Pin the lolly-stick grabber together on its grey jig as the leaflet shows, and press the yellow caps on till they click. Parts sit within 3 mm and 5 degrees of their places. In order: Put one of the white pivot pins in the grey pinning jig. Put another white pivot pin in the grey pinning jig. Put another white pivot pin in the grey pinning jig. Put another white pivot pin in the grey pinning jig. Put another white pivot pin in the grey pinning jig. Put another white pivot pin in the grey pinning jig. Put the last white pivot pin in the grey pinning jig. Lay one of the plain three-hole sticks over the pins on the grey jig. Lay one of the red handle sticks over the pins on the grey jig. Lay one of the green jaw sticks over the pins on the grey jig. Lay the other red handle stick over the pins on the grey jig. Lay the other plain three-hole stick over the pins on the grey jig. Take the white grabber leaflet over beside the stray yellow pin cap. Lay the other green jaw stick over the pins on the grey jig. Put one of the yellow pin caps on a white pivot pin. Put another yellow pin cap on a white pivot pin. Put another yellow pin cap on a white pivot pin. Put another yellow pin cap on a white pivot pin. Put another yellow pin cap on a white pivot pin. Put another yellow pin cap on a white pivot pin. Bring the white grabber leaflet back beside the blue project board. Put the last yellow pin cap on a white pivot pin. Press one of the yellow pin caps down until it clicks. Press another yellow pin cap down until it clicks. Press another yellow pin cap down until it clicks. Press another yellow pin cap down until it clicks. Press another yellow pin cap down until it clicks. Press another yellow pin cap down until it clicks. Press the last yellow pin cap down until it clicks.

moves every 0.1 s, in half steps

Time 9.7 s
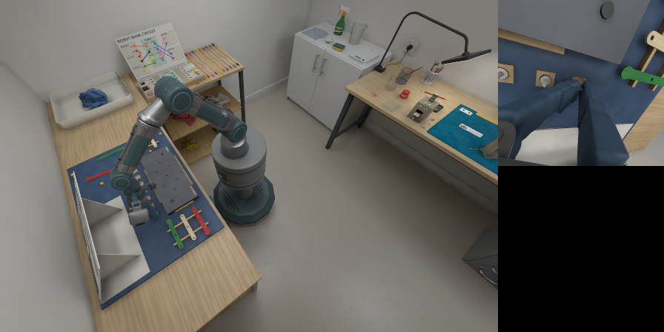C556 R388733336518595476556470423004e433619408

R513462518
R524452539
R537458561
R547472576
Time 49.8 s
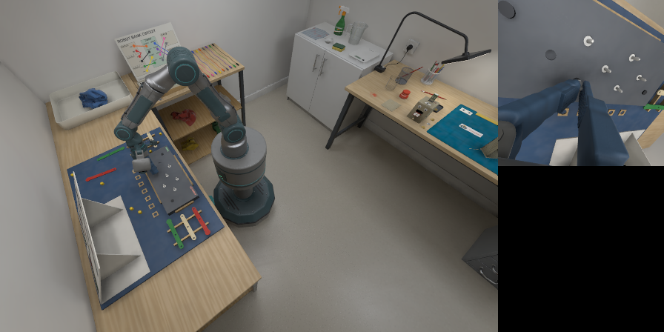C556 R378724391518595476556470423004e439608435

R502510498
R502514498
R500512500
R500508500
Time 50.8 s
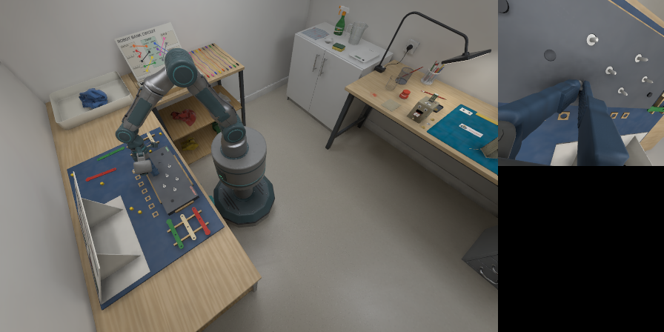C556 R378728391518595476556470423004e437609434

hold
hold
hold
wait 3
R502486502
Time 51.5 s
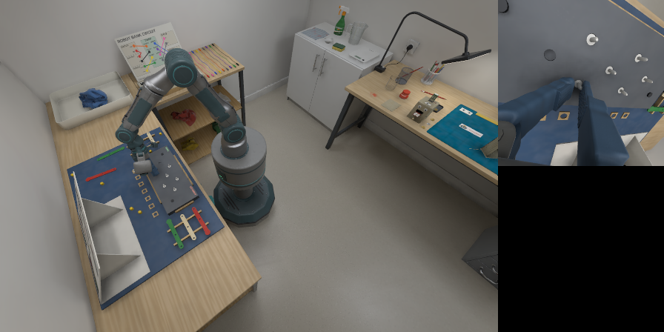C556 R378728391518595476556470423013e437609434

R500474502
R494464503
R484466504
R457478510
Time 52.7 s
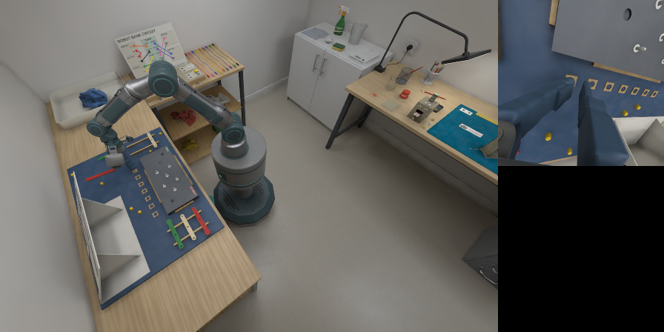C556 R345725398519595476556469423013e416621435

R488510502
R498506500
hold
hold
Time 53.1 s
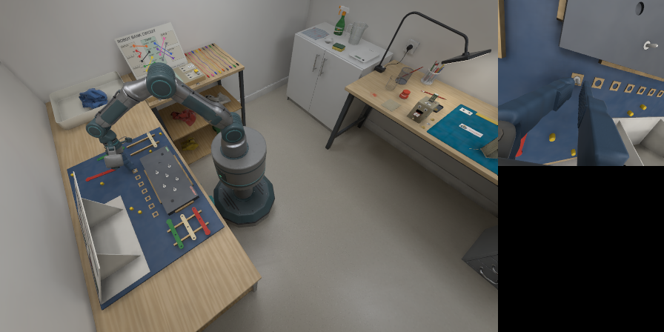C556 R343727398518595476556470423013e414622434

hold
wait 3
R503504495
R505514493
R505520491
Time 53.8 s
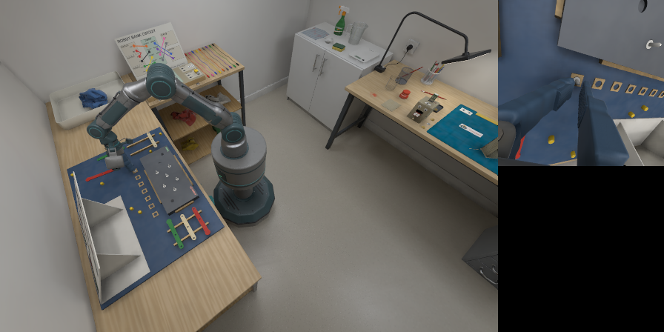C556 R343729397518595476556470423013e414623434

R505520493
R504518497
R502514500
R502508500
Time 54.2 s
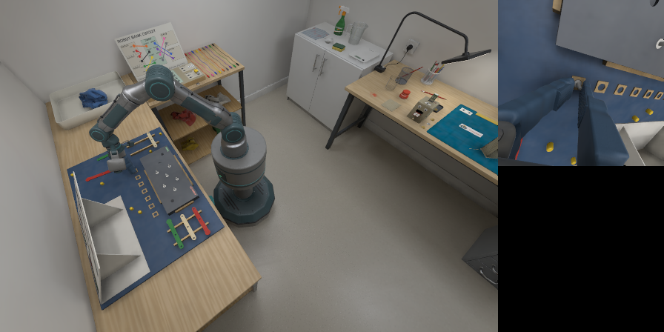C556 R343733397518595476556470423013e412624433

R502504500
hold
R504500499500500500487
hold
hold
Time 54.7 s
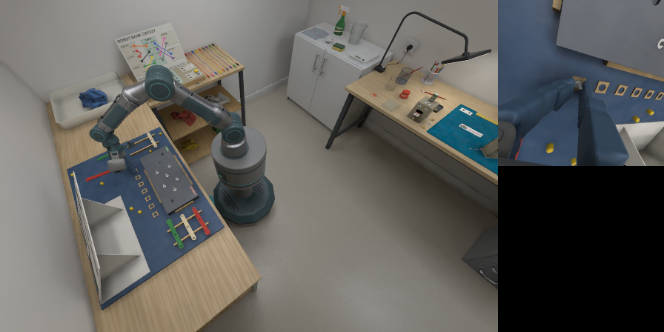C556 R343733397518595475556470423006e412624433

hold
hold
hold
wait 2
R504486499
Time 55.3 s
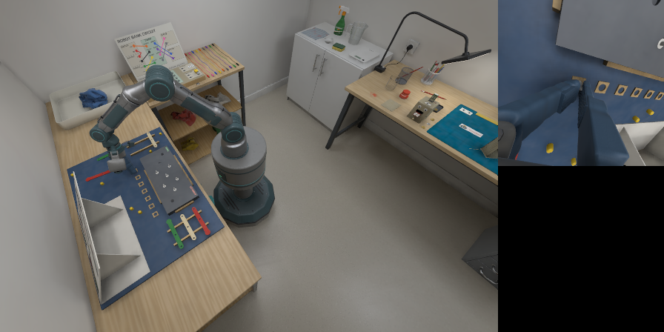C556 R343733397518595475556470423004e412624433

R510472503
R536456509
R565452517
R590460524
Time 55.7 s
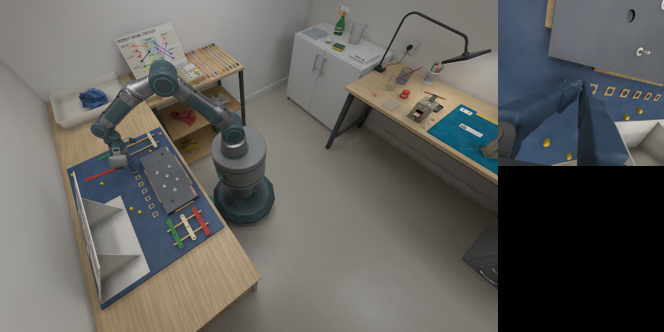C556 R350726399517595475556470423004e419618435

R603474528
R601486528
R588490526
R572496520
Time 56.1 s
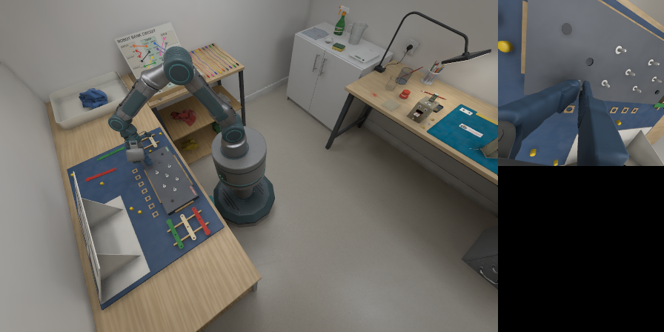C556 R369723404517595475556470423004e435609439

R557500514
R536506509
R521508505
hold
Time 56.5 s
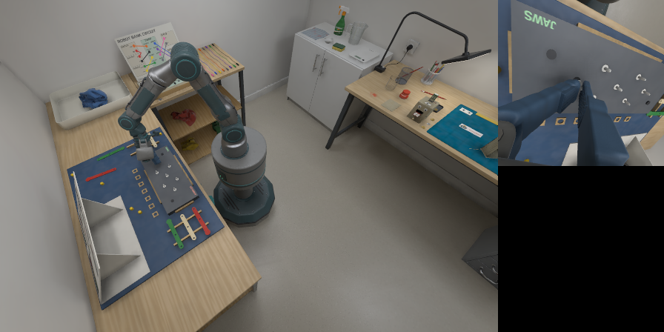C556 R377724406518595475556470423004e440607440

hold
hold
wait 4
R502504500
R500512498
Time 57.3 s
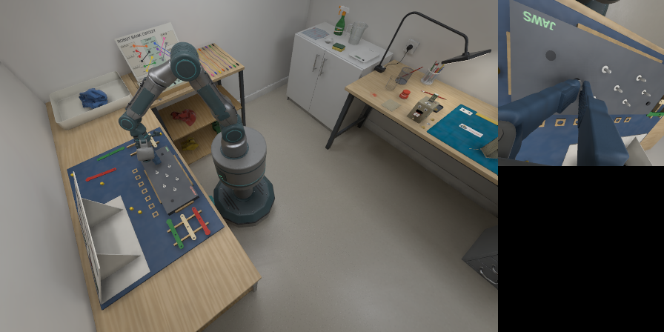C556 R377725406518595476556470423004e440607440

R500514498
R502512498
R504506499
R502504500
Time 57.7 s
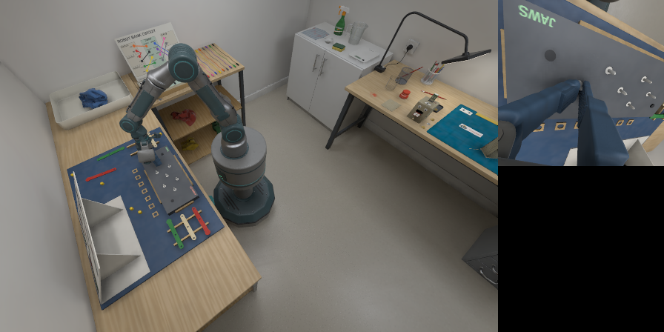C556 R377728406518595476556470423004e438608440

hold
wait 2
R502498500500500500510
R502498500500500500507
hold
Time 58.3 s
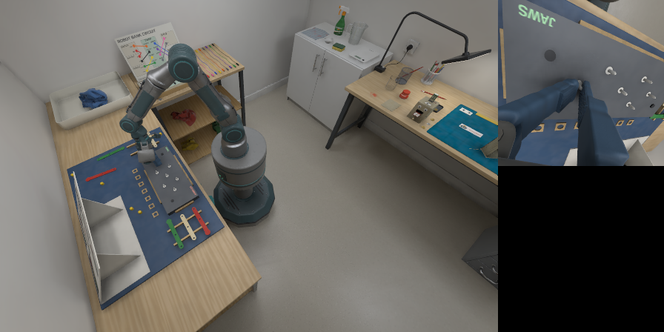C556 R377728406518595475556469423015e438608440

hold
hold
hold
R502486500
R500472502
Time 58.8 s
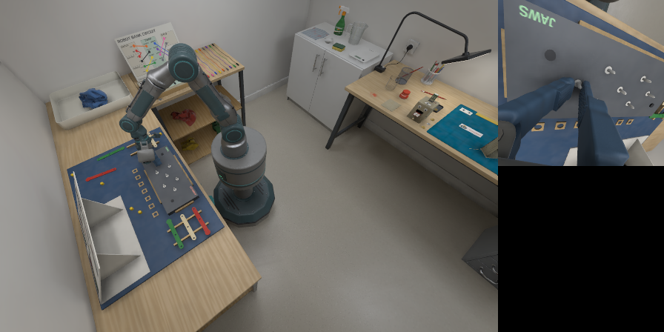C556 R377726406518595475556469423013e439608440

R497462508
R495464519500504500513
R484472531500524500500
R478484542500548502500
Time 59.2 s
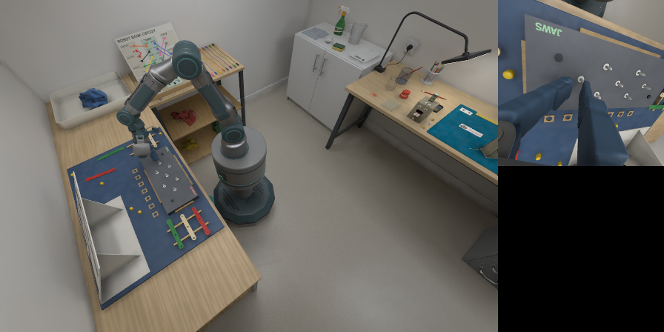C556 R375720410515595474547469417023e442606442

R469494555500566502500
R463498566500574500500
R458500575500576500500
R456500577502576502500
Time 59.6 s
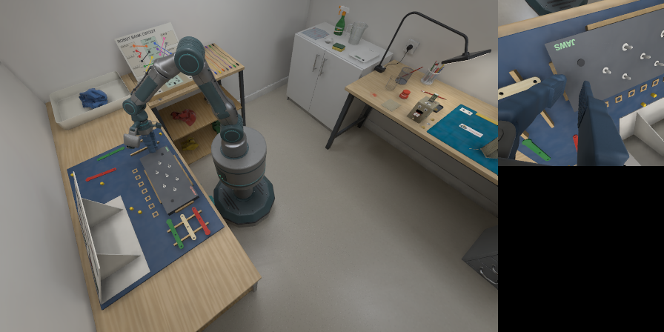C556 R367720424500595469500469405026e445605447

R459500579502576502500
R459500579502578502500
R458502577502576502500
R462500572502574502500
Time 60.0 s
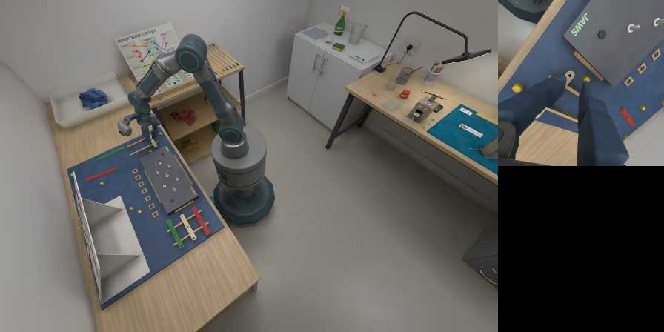C556 R358721440485595474450470419026e446605451

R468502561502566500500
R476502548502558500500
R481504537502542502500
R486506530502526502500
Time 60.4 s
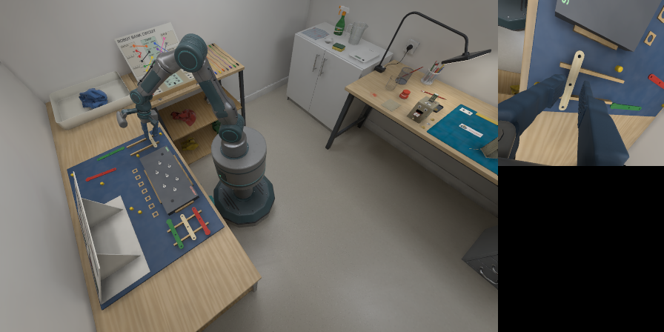C556 R353722449477596481424471442026e445605452

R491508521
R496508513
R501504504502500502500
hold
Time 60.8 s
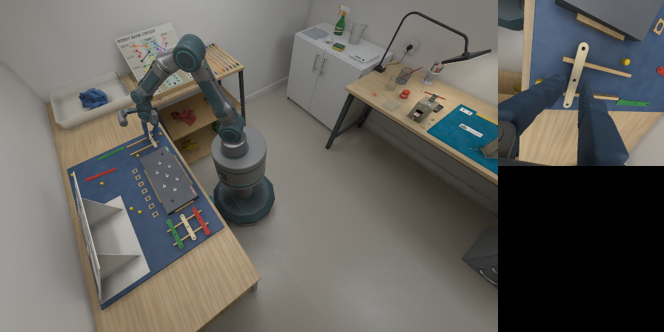C556 R351724452476596483423471444026e443606453

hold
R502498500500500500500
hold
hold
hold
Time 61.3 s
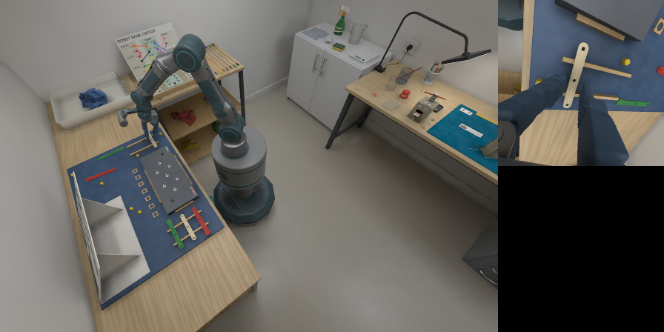C556 R351724452476596483422471444026e443606453

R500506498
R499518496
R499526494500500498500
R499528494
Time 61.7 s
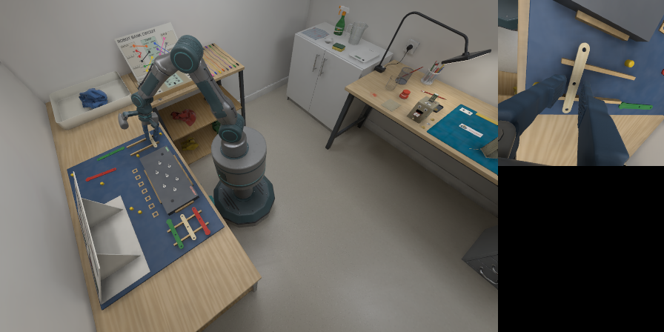C556 R351728451477596483422472444026e440607453

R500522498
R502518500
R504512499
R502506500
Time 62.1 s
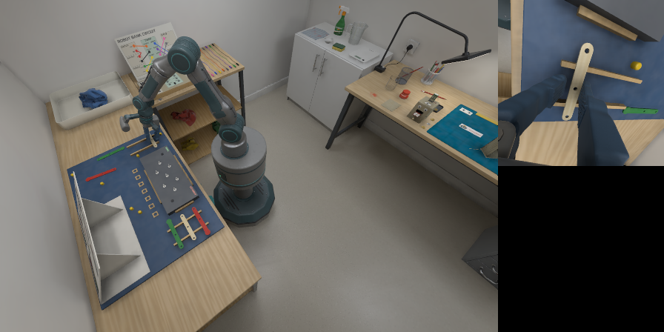C556 R351732451477596483422472444026e437608454

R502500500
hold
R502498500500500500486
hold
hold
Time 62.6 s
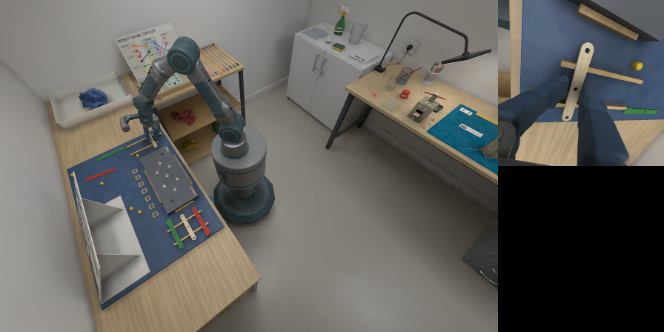C556 R351732451478596483422472444017e437608454

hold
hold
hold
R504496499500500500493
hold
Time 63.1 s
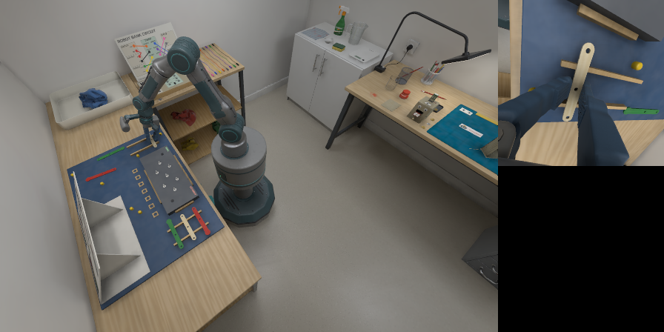C556 R351732451478596483422472444017e437608454

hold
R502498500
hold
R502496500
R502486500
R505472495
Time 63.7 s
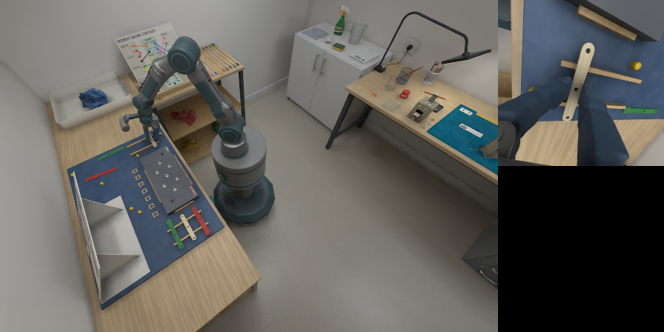C556 R351731451478596483422472444017e437608453

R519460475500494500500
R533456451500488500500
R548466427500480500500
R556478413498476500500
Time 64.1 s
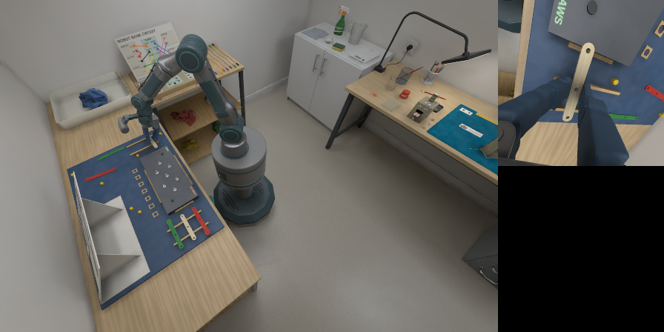C556 R358724440479596481428472436017e446605450

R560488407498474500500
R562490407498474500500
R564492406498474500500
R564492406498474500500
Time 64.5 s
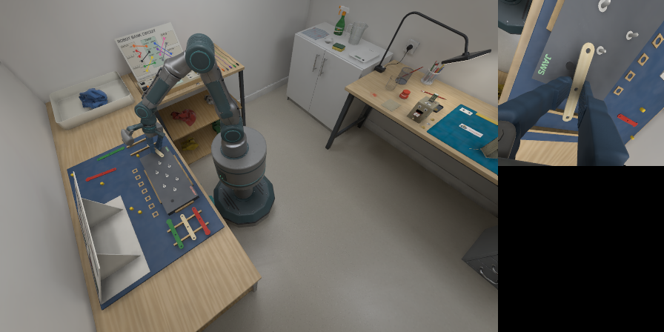C556 R369722421482596478441471425017e455603446

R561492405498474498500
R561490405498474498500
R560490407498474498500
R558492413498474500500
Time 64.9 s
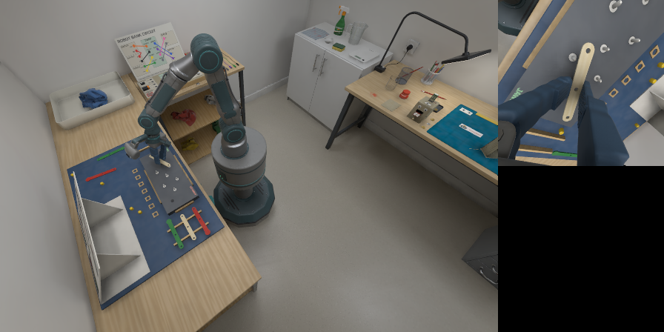C556 R381721402486596475455472415017e461602444

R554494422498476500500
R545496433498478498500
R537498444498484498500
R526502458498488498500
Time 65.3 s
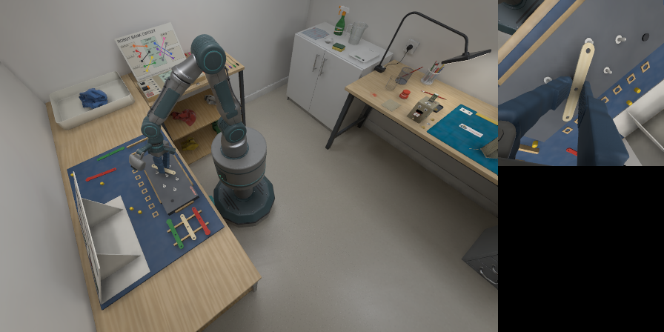C556 R389721389490596474467472410017e463602442

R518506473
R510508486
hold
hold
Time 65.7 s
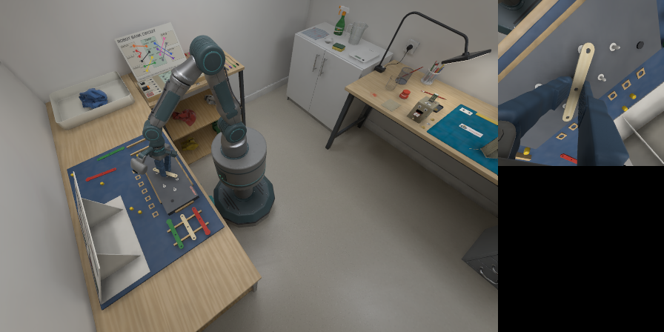C556 R391722386491596473469471409017e462602441

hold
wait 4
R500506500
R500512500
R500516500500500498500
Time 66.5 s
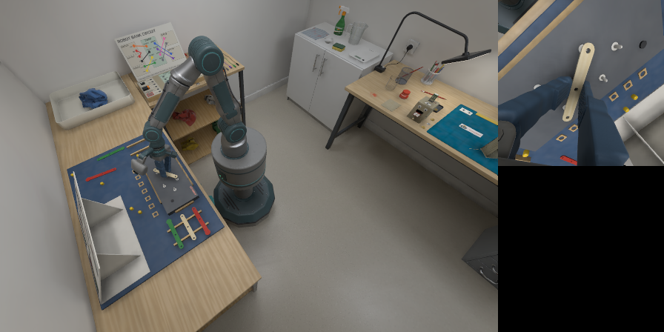C556 R391724386491596473469471409017e461602441

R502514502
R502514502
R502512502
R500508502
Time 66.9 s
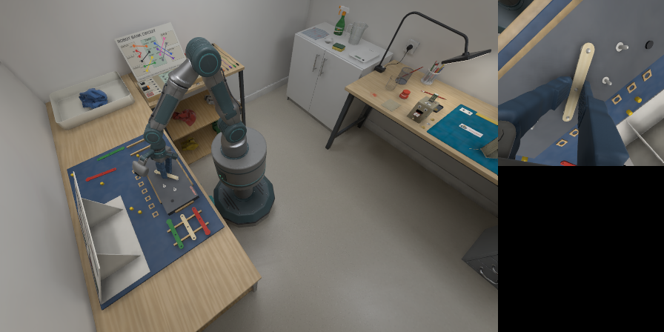C556 R391727386492596473469471410017e458603439

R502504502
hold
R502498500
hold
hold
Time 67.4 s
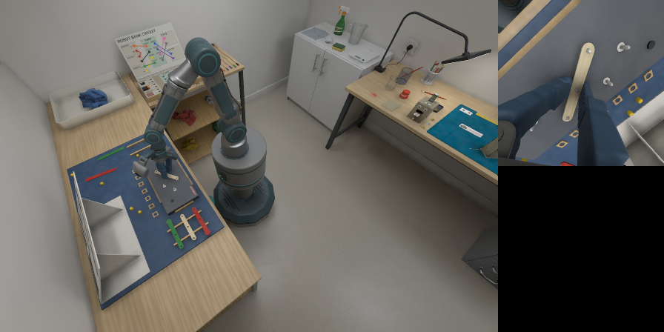C556 R391728386492596473468471410017e458603439

hold
R502498502500500500510
R502498502500500500505
hold
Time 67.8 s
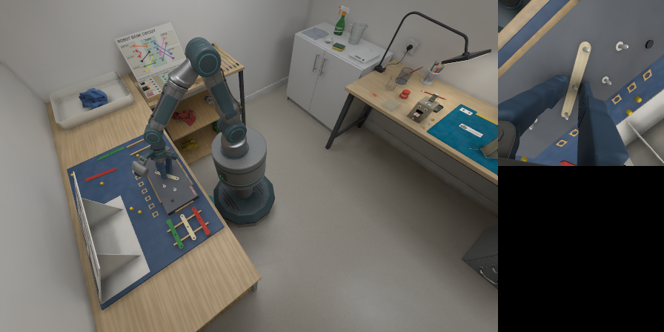C556 R391727386492596473469471409022e458603439

hold
hold
hold
R500488500
R502474500
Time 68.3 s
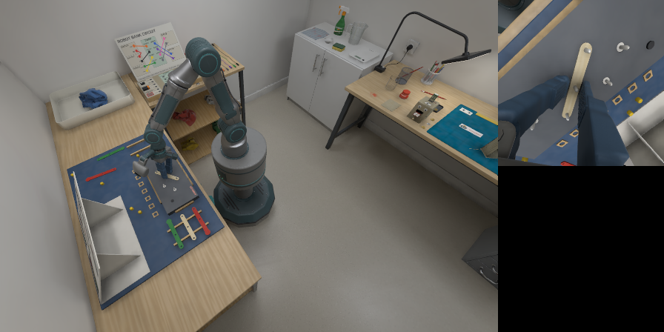C556 R391727386492596473468472409022e458603439

R509464493
R520464483500502500504
R539472458500512500500
R558484437500522500500
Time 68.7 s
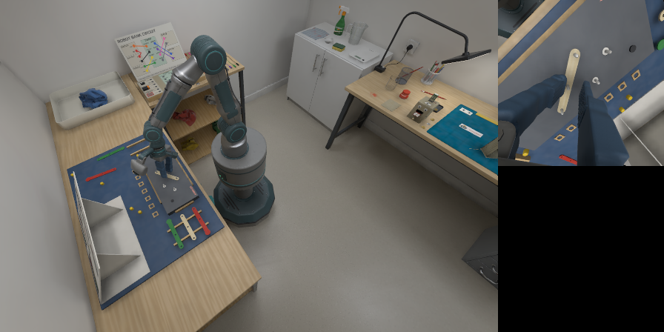C556 R394720382491596473465472411026e464602441

R574494421500526500500
R577500416498528500500
R579502414498528500500
R581502416498526500500
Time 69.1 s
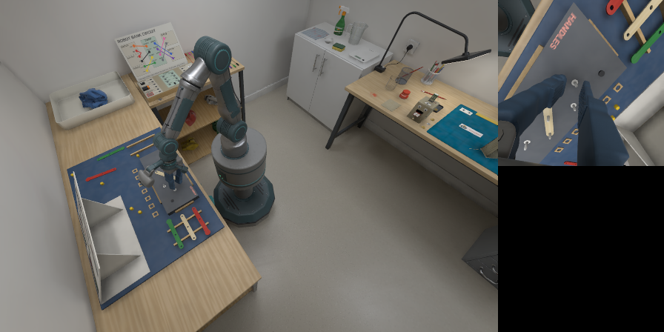C556 R409720365485596476449472419026e467601440

R581500416498526500500
R581500416498526500500
R579500416498526498500
R577502418498526498500
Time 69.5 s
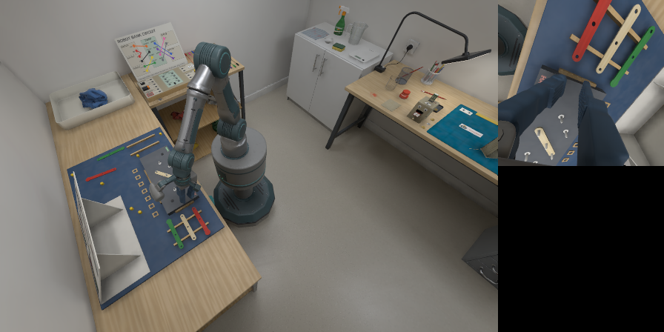C556 R425721348480596479435471430026e468602432

R571502427498526498500
R562504437498522498500
R550506451500518498500
R537508462500512500500
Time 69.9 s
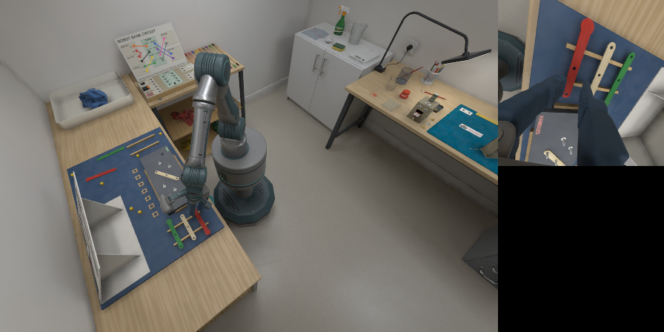C556 R437722334477596483424471442026e469605421

R523510477
R513508490498502498500
R504504499
hold
